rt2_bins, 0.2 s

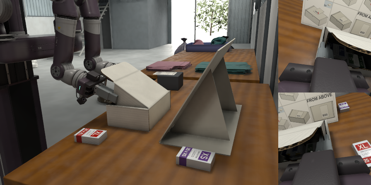R 444 -96 100, 93 -2 -37, -4 -100 -4, 2. L 445 106 96, 93 1 -37, 4 -100 6, 2. Base. Camera 833 -776 330, -39 88 -27, 92 39 -4

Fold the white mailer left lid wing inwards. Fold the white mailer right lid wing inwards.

0 128 128 128 128 128 128 255 128 128 128 128 129 128 190 128 128 128
